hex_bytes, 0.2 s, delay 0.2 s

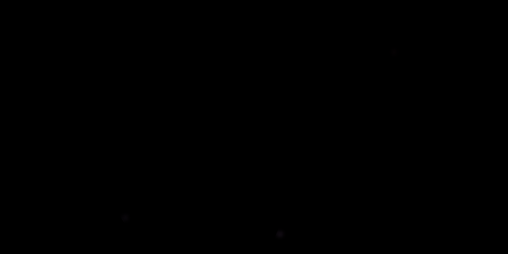R 610 986 697, 35 88 33, -68 0 73, 96. Base. Camera 1386, 0 62 79, 100 0 0

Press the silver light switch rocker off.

800800800800800800000800800800
